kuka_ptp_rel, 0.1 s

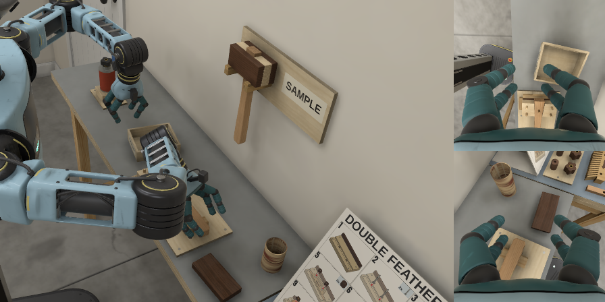R joints 92 26 -110 110 -125 103 47, 482 -161 114, 44 -52 -73, -77 -64 -1, 75, tips 19 -46 131, 19 46 131, -19 46 131, -19 -46 131. L joints 87 65 -86 132 -91 103 84, 342 248 161, -8 19 -98, 96 29 -2, 42, tips 19 29 131, 19 -29 131, -19 -29 131, -19 29 131. Torso joints 739. Base. Camera 225 -864 954, 29 72 -63, 95 -29 11

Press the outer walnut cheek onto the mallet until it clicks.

R: PTP_REL {A1 0.22, A2 1.57, A3 -0.40, A4 -0.92, A5 1.19, A6 0.15, A7 1.15}
R: GRIP(74.8)
L: PTP_REL {A1 -0.10, A2 -0.01, A3 0.09, A4 0.00, A5 -0.03, A6 0.03, A7 0.00}
